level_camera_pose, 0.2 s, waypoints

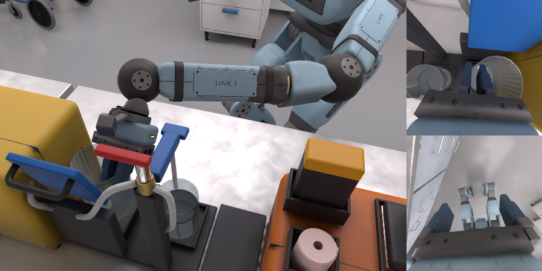R -48 386 943, 0 100 0, -47 0 88, 94. L -155 463 338, -26 71 -66, -93 0 37, 14. Camera 1520, 0 73 69, 100 0 0
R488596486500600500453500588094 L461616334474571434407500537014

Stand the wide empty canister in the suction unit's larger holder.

L461619334473571434407500537007
